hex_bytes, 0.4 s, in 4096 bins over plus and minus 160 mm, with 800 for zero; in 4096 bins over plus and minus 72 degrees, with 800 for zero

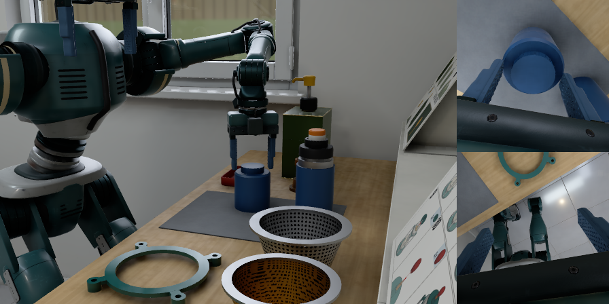R -206 21 822, 0 100 0, -61 0 -79, 110. L 54 294 1111, 0 100 1, 99 0 12, 74. Base. Camera 399, 0 23 97, 100 1 0

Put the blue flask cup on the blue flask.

800800800800800800000800805817800800800B12800800800
